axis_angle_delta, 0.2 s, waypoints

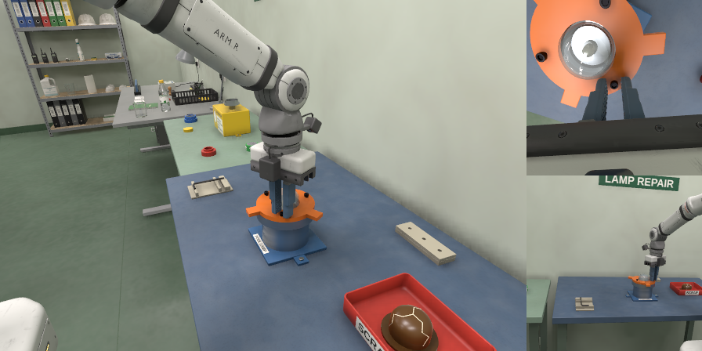R 593 156 109, -1 0 -100, 48 -88 -1, 16. Camera 385 -311 419, 31 85 -42, 93 -36 -4

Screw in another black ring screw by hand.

position: 0.0 0.0 2.5; rotation: 0.00 0.00 1.00 19.0
